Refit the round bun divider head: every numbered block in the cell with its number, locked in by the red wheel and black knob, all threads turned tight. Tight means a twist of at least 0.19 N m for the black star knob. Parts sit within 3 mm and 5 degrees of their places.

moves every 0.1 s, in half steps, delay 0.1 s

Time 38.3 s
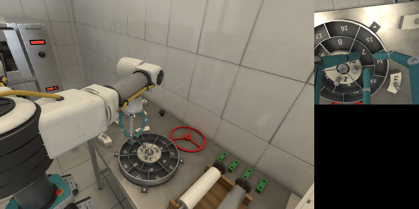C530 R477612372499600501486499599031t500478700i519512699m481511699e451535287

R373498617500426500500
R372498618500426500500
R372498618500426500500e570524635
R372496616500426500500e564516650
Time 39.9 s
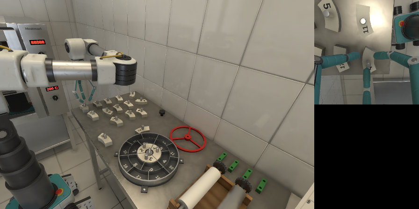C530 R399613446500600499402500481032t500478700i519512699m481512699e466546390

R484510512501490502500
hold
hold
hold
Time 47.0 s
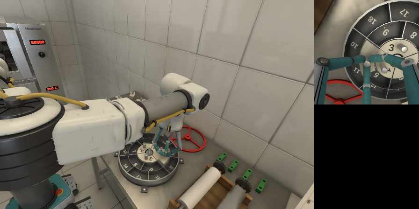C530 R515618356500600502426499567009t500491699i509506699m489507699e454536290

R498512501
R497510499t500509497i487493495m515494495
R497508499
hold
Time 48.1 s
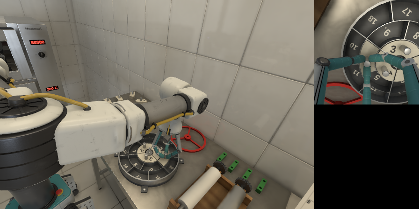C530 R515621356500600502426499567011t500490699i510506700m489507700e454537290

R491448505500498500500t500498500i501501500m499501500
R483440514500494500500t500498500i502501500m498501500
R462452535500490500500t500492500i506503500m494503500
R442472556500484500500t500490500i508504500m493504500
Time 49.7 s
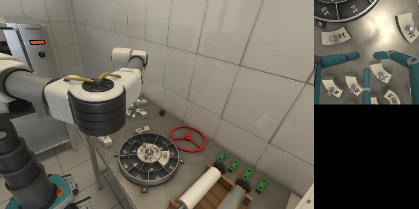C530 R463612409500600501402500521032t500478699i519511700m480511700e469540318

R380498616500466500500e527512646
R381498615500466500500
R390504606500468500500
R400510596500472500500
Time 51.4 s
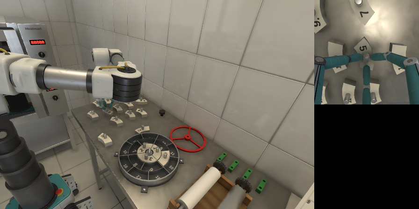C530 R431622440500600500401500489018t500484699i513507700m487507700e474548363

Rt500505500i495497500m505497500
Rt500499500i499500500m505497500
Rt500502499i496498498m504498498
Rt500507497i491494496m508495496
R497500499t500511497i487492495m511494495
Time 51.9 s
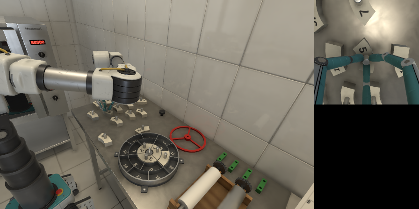C530 R431624441500600500401500489011t500486699i510506700m491505700e474550363

Rt500508497i490494496m509495496
Rt500507498
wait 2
R497482499
R497460499
R502424496502496499500e502464492
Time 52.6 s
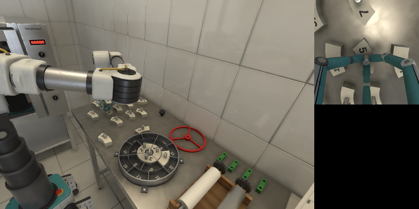C530 R431623440500600500401500489009t500488699i509506699m491505699e474549363

R508400491502486499500e505450484
R530398472500464500500
R551414453500440500500t500509497i489492495m511493495
R579444432499414498500t500510497i487491495m513492495
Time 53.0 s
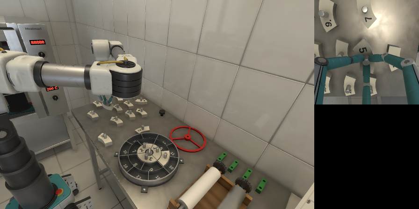C530 R434609438500600501402500478009t500488699i509506699m491505699e475543361

R596470418499394498500t500511496i487491494
R606488408499384498500
R609496404497378499500
R612498405499376498500
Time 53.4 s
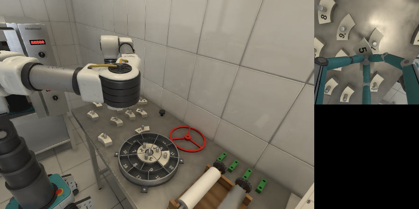C530 R450604425500600500430500429009t500488699i509505699m491505699e475540343

R612496405499376498500
R612496405499376498500
R611496403499376498500
R610498406499374498500
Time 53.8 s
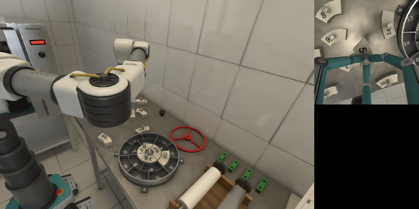C530 R469604410500600500491500400009t500488699i509505699m491505699e471540323

R610496406499374498500
R610496406499374498500
R612496405499376498500
R612498405499376498500
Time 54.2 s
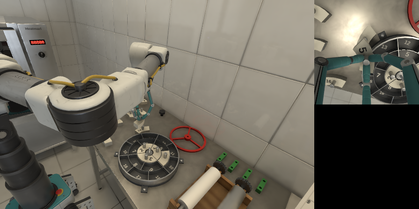C530 R487604394500600500557500418009t500488699i509505699m491505699e466539310

R610498406499378498500
R599500414499388498500
R582506426499404498500
R557524450499432498500
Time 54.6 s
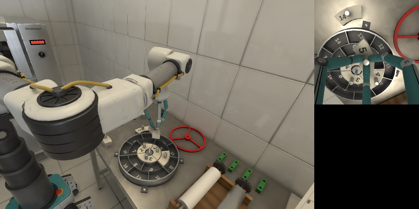C530 R505605379500600500595500470009t500488699i509505699m491505699e462538302

R533542470499458498500
R513548486
R504542495
R499524498499496498500
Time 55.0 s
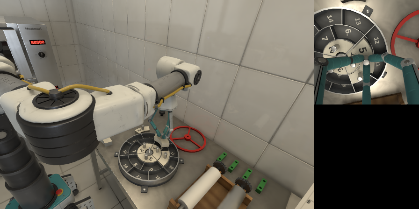C530 R511611374500600500600500493009t500488699i509505699m491505699e461538300

hold
R496502500
hold
hold
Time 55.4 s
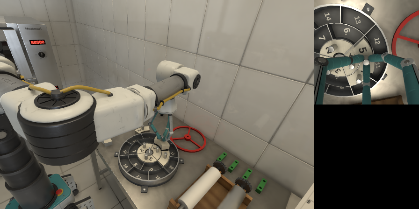C530 R511614374501600500600499495009t500488699i509505699m491505699e461539300

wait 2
R498500501503502501500
R498502501
R498506501
R497506499
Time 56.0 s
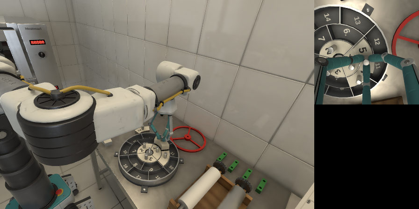C530 R511614374500600500600500494009t500488699i509505699m491505699e461539300

R496506500
R496506500
R496506500
R497506499
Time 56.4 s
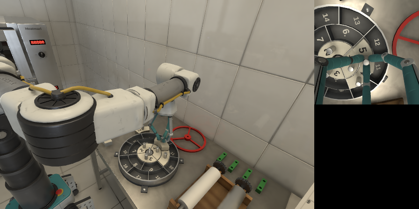C530 R511616374500600501600500494009t500488699i509505699m491505699e461539300

R497508499
R497508499
R496510500
R496510500
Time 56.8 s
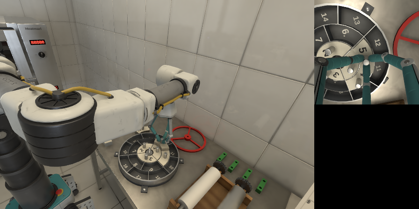C530 R512618374500600501600500494009t500488699i509505699m491505699e461539300

R496512500
R497512499
R498510501
hold
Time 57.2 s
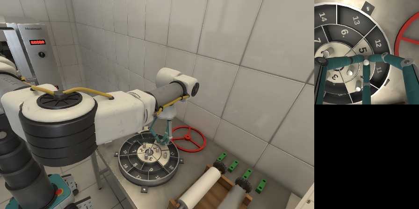C530 R511620374500600501600500494009t500488699i509505699m491505699e461539300

hold
Rt500510497i487490494m513491494
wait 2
Rt500506498i492494497m508495497
R497494499t500501500i499499500m501499500
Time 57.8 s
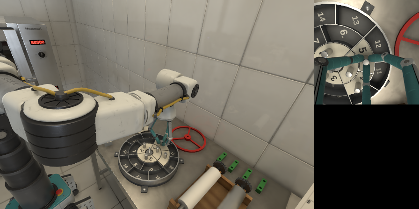C530 R512621374500600501600500494009t500488699i509505699m491504699e461539300

R497480499t500499500i501501500m499501500
R496464500t500499500i501501500m499501500
R493448508500498500500t500499499i501501499m498501499
R489444522500496500500t500498500i502501500m498501500
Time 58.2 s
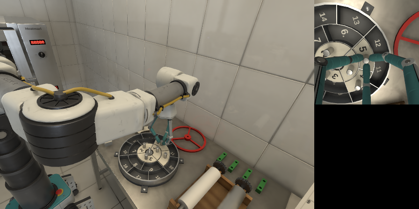C530 R512618374500600501600500494013t500486699i511506700m490506699e461539300

R480456550500488500500t500492500i507504500m492504500
R473474582500480500500i508505500m492505500e529502551
R462488616500472500500m494504500e542504578
R453494641500468500500
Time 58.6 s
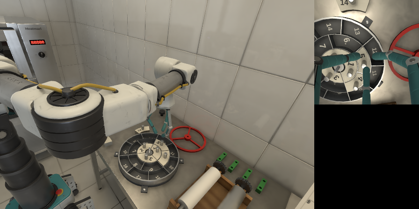C530 R509612383500600501600500501029t500478699i518510699m482510699e463539304

R450496655500466500500
R448494660500464500500
R446496661500462500500
R446496661500462500500
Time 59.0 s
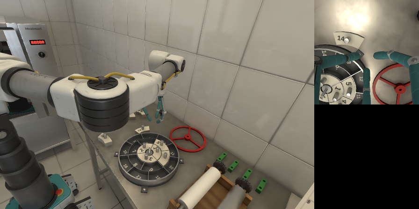C530 R501612408500600501598500520032t500478699i519511699m481511699e471540321

R446496661499462498500e522502637
R446496661501464497500
R446496661501462497500
R445496659502462499500
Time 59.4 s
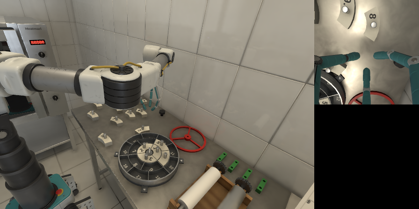C530 R493612434500600500591500540032t500478699i519511699m481511699e475541344

R446496661502462499500
R447496659502464499500
R449502650502466499500
R454508634502468499500
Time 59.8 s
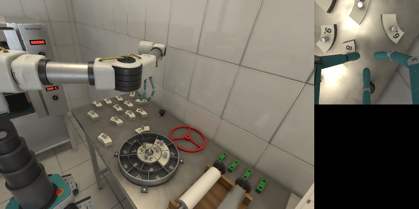C530 R485612460500600500581500559032t500478699i519511699m481511699e473542369

R464518603502476499500
R474524572502482499500
R485520538
hold
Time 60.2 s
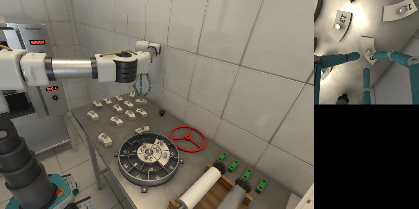C530 R480615477500600500572500569032t500478699i519511699m481511699e468543388

hold
hold
hold
R496508500t500504500i496498500m504498500
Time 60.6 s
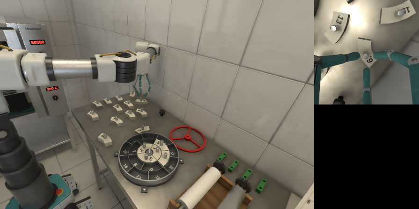C530 R480616478500600501571500570032t500478699i519511699m481511699e467543389

R496520500
R496534500i496498500m504498500
R497540499t500504500i496498500m504498500
R497534499i496498500m504498500
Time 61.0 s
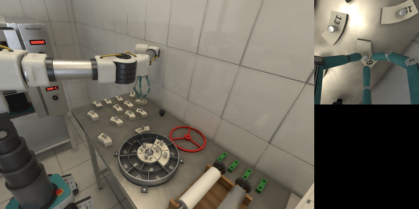C530 R480620479500600501571500570022t500482699i515509699m485509699e467545389

R497524499t500504500i496497500m504498500
R496512500t500504500i496497500m504498500
Ri496498500m503498500
Rt500499500i496498500m499500500
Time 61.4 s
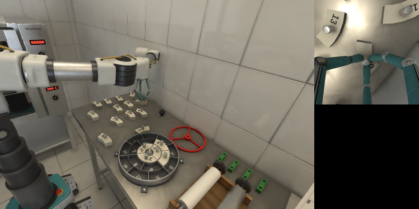C530 R480624479500600501572500570012t500487699i510506699m489507699e467547390

Rt500501500i499499500m501499500
Rt500505498i495496497m507495497
Rt500508498i491495496m511493496
Rm510494496
hold
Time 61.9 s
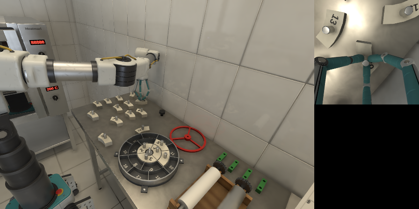C530 R479624479500600501571500570009t500488699i508505699m490506699e467547390

hold
R497480499
R496458498
R498422492500506500500
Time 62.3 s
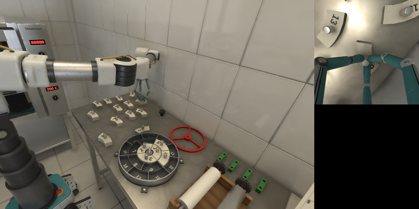C530 R479623479500600501571500570009t500488699i508505699m490506699e467547390

R499396482500514500500
R503394457500538500500
R508414429500562500500t500508497i490494496m511493496
R514446398500590500500t500509496i488494495m513492495
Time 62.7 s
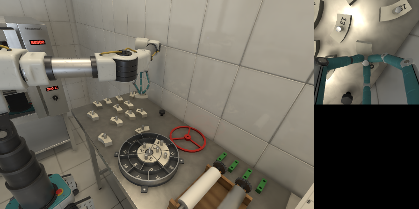C530 R480609475500600501579500561009t500488699i508505699m490506699e468541387

R517472376500608500500t500510496i488493495m513491494
R517488364498618501500
R517496359498624501500t500509497
R517496359498626501500
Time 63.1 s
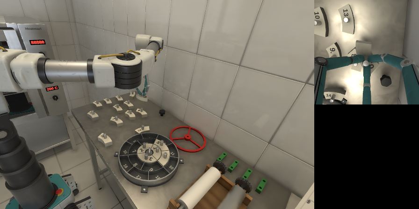C530 R483604455501600501600499507009t500488698i508505699m490506699e474539369

R517496359500626500500
R515496360500626500500e499498368
R516498362500626500500e491496365
R518498361501626502500e483496367
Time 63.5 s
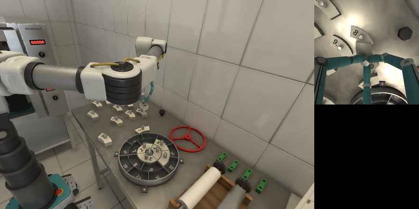C530 R487604432501600501580500440009t500488698i508505699m490506699e475540347

R518498361501626502500e475496367
R517496359498624501500
R517496359498624501500
R517496359498626501500
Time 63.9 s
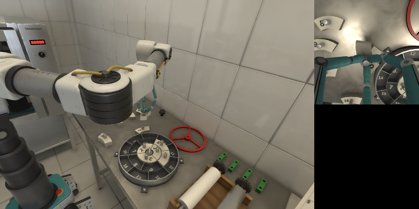C530 R490604410501600501523500403009t500488698i508505699m490506699e472539325

R516498362500624500500i487494495
R514500375500612500500
R513506394498596501500
R509524426498568501500
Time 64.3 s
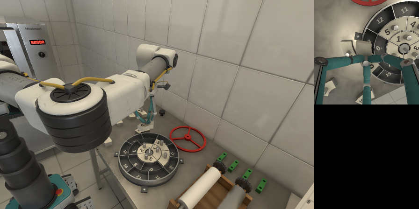C530 R493604388501600500457501410009t500488698i508505699m490506699e464538306

R504542454498542501500
R500548479
R498542492499508498500
R496526498
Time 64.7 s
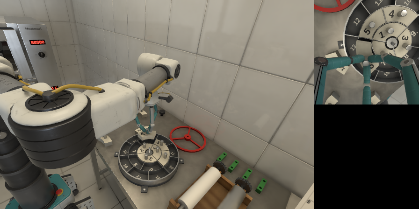C530 R494611380500600499437500423009t500488698i508505699m490506699e460538298

R497512499
R497502499500500500500
hold
hold
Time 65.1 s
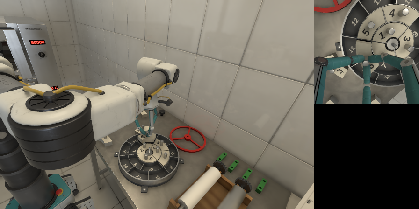C530 R494614380501600499436500423009t500488698i508505699m490506699e460538298

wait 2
R497498499
R498502501499502503500
R498504501498502504500
R498508501
R498508501
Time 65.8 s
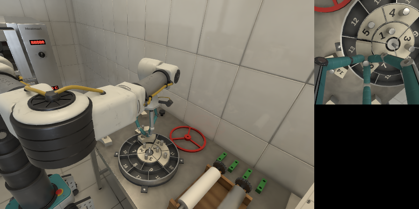C530 R494614380499600499436499424009t500488698i508505699m490506699e460539299

R497506499
R497504499
R497504499
R497506499
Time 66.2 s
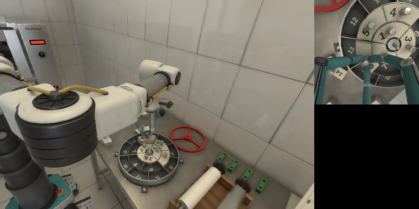C530 R495616380499600498435498424009t500488698i508505699m490506699e461539299

R496508500
R496510500
R496512500
R497512499
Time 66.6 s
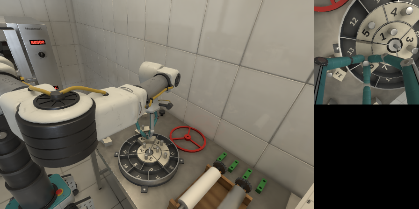C530 R495618380499600498435498424009t500488698i508505699m490506699e461539299

R497512499
R497512499
R497510502
hold
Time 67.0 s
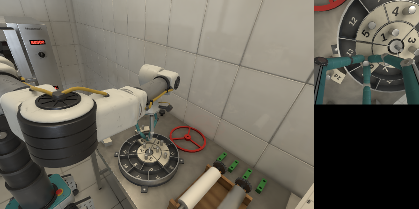C530 R495620380499600498435498424009t500488698i508505699m490506699e461539300

hold
hold
Rt500505499i493496498m508494497
R497494499t500501500i499499500m501499500
R497484499t500499500i501500500m499500500
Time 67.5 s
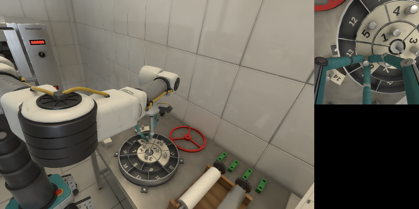C530 R495621380499600498435498424009t500488699i508505699m490506699e461539300

R496470500t500499500i501501500m499501500
R491450505t500498499i501501499m499501499
R484440512500502500500t500498500i502501500m498501500
R466452526500506500500t500492500i508505500m493504500
